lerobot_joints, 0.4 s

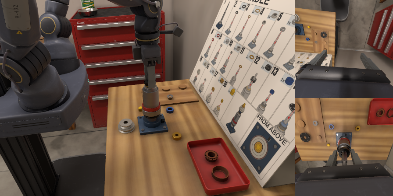R joints 26 22 37 110 -38 62 -153, 414 -225 177, 0 0 -100, 6 -100 0, 43. L joints -14 17 3 83 -20 86 20, 452 184 342, 0 0 -100, 0 100 0, 110. Torso joints 503. Base. Camera 337 -831 481, 9 85 -52, 99 -14 -5
{"right_j1.pos": 26.0, "right_j2.pos": 22.0, "right_j3.pos": 36.5, "right_j4.pos": 109.8, "right_j5.pos": -38.3, "right_j6.pos": 61.7, "right_j7.pos": -153.4, "right_grip.pos": 39, "left_j1.pos": -14.2, "left_j2.pos": 17.1, "left_j3.pos": 3.0, "left_j4.pos": 82.9, "left_j5.pos": -20.0, "left_j6.pos": 86.4, "left_j7.pos": 19.6, "left_grip.pos": 100, "t1.pos": 502.5, "forward.pos": 0.0, "left.pos": 0.0, "turn_left.pos": 0.0}

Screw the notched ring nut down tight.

{"right_j1.pos": 25.4, "right_j2.pos": 21.7, "right_j3.pos": 35.4, "right_j4.pos": 109.9, "right_j5.pos": -37.7, "right_j6.pos": 61.2, "right_j7.pos": -148.5, "right_grip.pos": 0, "left_j1.pos": -14.2, "left_j2.pos": 17.1, "left_j3.pos": 3.0, "left_j4.pos": 82.9, "left_j5.pos": -20.0, "left_j6.pos": 86.4, "left_j7.pos": 19.6, "left_grip.pos": 100, "t1.pos": 502.5, "forward.pos": 0.0, "left.pos": 0.0, "turn_left.pos": 0.0}
